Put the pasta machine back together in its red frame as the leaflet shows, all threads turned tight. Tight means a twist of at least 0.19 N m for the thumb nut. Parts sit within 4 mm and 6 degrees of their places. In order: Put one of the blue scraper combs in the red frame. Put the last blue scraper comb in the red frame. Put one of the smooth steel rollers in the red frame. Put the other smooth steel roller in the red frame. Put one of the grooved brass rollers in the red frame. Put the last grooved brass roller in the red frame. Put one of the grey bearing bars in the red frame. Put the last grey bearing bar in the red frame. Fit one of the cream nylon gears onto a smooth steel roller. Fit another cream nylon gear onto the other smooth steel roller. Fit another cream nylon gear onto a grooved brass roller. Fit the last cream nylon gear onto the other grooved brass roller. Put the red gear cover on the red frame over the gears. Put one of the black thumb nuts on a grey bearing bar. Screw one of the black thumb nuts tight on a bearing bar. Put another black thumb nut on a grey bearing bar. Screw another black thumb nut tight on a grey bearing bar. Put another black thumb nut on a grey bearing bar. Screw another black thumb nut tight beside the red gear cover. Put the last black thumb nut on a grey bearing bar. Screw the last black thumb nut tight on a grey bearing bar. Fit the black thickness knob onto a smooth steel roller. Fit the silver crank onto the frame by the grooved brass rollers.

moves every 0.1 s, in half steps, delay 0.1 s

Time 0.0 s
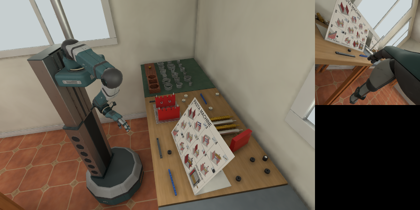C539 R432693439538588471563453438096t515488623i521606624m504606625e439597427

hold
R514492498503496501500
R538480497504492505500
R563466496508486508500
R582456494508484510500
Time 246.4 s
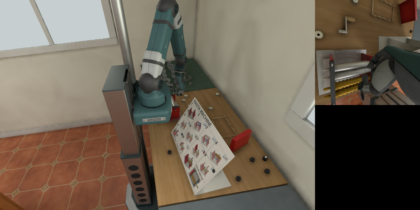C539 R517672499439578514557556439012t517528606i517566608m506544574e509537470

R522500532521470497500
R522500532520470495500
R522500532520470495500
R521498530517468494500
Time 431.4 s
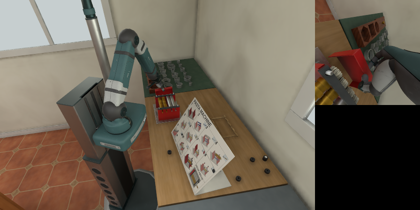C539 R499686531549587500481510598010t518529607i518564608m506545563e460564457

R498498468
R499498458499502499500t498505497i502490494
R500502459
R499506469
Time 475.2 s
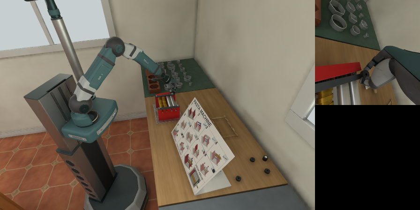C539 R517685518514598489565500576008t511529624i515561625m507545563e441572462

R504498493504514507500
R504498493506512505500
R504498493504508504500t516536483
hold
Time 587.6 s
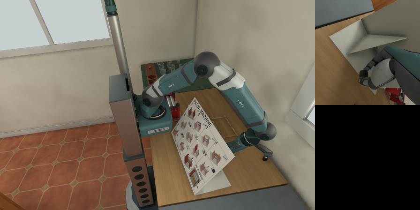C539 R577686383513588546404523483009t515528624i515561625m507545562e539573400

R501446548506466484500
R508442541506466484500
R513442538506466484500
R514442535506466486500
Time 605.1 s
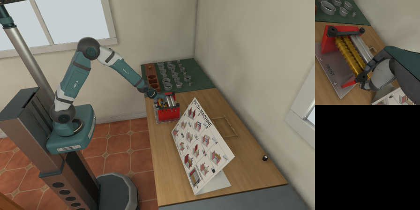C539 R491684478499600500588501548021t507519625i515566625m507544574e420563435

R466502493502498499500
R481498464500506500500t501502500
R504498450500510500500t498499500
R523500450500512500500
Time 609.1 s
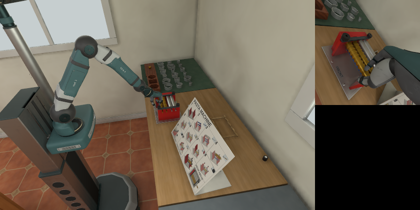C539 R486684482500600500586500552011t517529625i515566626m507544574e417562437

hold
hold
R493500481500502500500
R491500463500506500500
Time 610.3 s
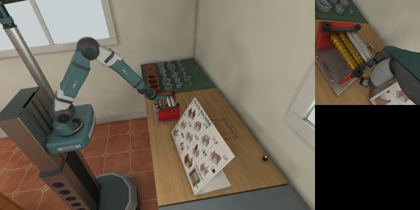C539 R493684474499600500590501545013t514526625i515565625m507544574e420563433

R464500542502490499500t508505500
R461500527501492497500t510510499
R466500493500498500500
R479498465500504500500t501502499
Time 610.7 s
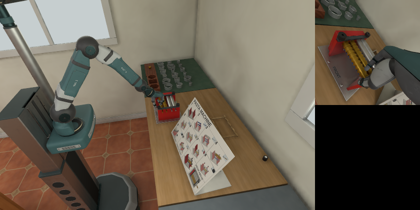C539 R487684482500600500586500551014t515526625i515566625m507544574e418562436

R504498450500510500500t499499500
R523502450500512500500
R539502455499512503500
R541502467501510502500i499491499
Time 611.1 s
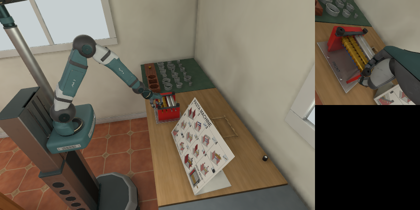C539 R487684475501600500588499547016t516528624i516574626m507544574e417560433

R535500503500502500500t499500500
R518500534500496500500i500499500
R498500549500490500500
R477498550500488500500
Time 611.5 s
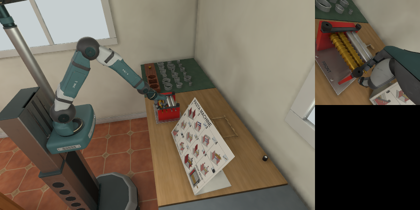C539 R493684474499600500590501544013t514526624i515565625m507544574e420563433

R464500542500488500500t508505500
R459500527501492497500t511510500
R466500495502498499500
R481498464500506500500t501502500
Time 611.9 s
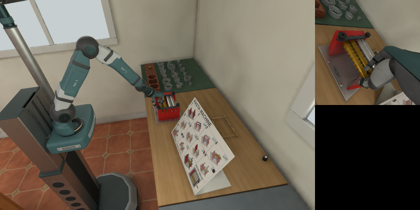C539 R487684482500600499586500551013t515526625i515566625m507544574e418562436

R504498450500510500500t498499500
R523500450500512500500
R537502453499512503500
R541502467499510503500i499491499
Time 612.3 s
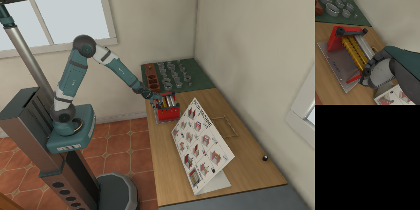C539 R487684475501600500588499547016t516528625i516573626m507544574e417560433

R535500503500502500500i500494499
R521502535499496498500i500499500
R498500549499490498500
R477498550500488500500
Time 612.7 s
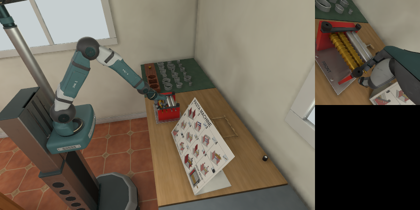C539 R493684474499600500590500544013t514526625i515565625m507544574e420563433

R462500543500490500500t508505500
R459500527502492499500t511510499
R466500495500498500500
R481498464500504500500t501502500
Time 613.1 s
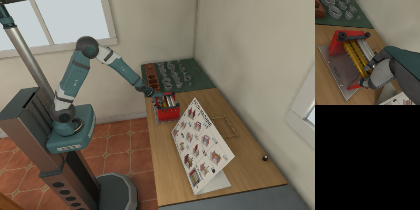C539 R487684482500600500586500551013t515526625i515566626m507544574e418562436

R504498450500510500500t498499500
R523500450500514500500
R539502453500512500500
R547502458501510502500i498494498
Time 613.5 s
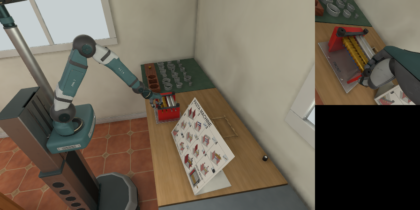C539 R486684476500600500588500547015t516528624i517572627m507544574e417560433

R538500493500504500500i499493498
R520500533500496500500i500498499
R495502553498490501500i500500501
R478500552500488500500
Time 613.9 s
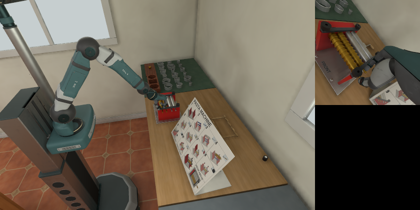C539 R493684474500600500590500544013t514526624i515565625m507544574e420563433

R463500540502490499500t509505500i500501500
R456498530502492499500t515508501
R464498500500498500500t514510500
R481500464500504500500t503503500
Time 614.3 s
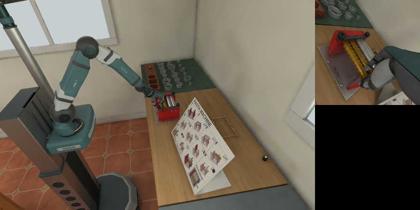C539 R487684482500600500586500551014t514526624i515566625m507544574e418562436

R506500445500510500500t499499500
R524500447500512500500t497498500
R539502455498512501500i499497500
R546502461501510502500i498492499
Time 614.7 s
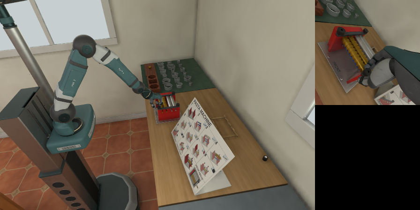C539 R486684476500600500588500547015t517528624i517573626m507544574e417560433

R537500496500504500500t499500500i499493499
R520500533500496500500i499498500
R497500552500490500500
R478500552500488500500i500501500
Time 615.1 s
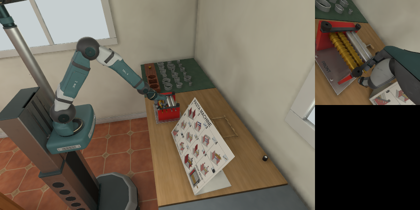C539 R493684475499600500589501545015t511524625i515565625m507544574e420563434

R461500541500490500500t508505500
R456500530502492499500t515508500
R464498500502498499500t513510499
R481498464500504500500t503503500
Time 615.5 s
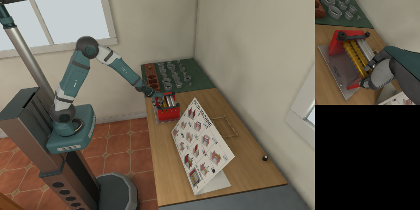C539 R487684482500600500586500551014t514526625i515566625m507544574e418562436

R506498445500510500500t499499500
R524502447500514500500t497498500
R539502453500512500500i499498500
R546502461499510503500i498493499
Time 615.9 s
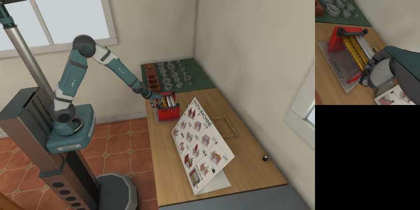C539 R486684476500600500588499547015t516528624i517572626m507544574e417560433

R537500496501504502500i499493499
R520500533500496500500i500498499
R497500552499490498500
R480500547500488500500i500501500
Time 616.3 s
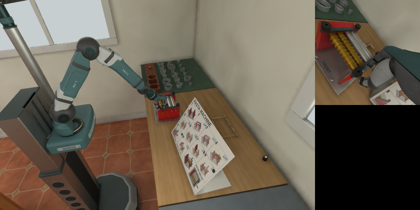C539 R493684474499600500590501544013t514526624i515565625m507544574e420563433

R477500519500494500500t508505500
R480500492500502500500t514507501
R488498485t517510500
R496498489t509507499
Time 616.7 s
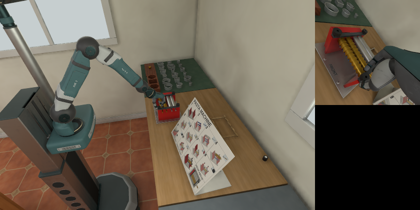C539 R489684478500600500588501548014t515526625i515566625m507544574e418562434

R500500494t501502500
Rt498500500
Rt496499500
Rt497499500
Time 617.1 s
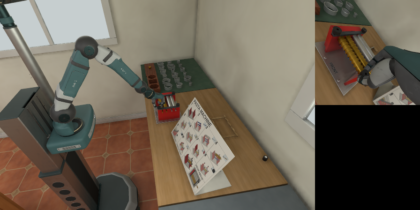C539 R489684477499600500588501548011t519529624i515566625m507544574e418562434

R501500497t497499500
R501500497
hold
R502500499
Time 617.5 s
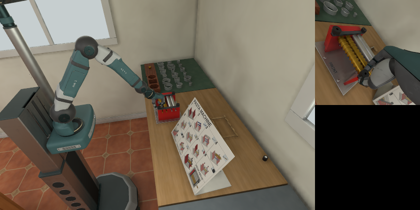C539 R489684476500600500588501547012t515528624i515566625m507544574e418562434

hold
R500500500
R498500501497494497500t500498500i500502500
R499500503491484493500
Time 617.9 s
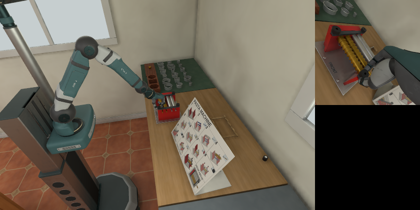C539 R489684476500600499588501548012t515527624i515566625m507544574e418562434

R499502503486476490500
R499502503485474488500
R497502503485472488500
R497500503485472486500
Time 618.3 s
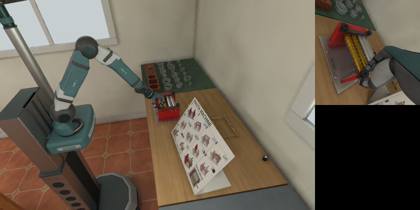C539 R489685476508599491578499562015t515526624i515568625m507544574e418562435

R496500501485472486500
R496500501487474486500
R494502502486474484500
R494502502486474484500
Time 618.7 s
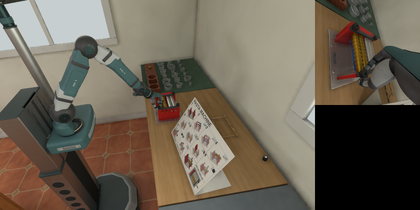C539 R489684476521596483565499576015t515525624i515568625m507544574e418562435

R496500501487474481500
R496500501487476481500
R494502500489478481500
R496502499489478481500
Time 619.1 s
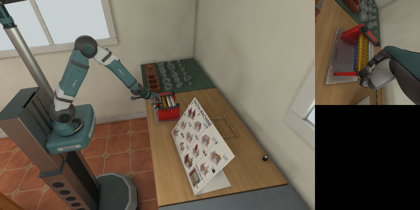C539 R489684477537590479549500587015t515525624i515568625m507544574e417561436

R496502499491484486500
hold
hold
hold
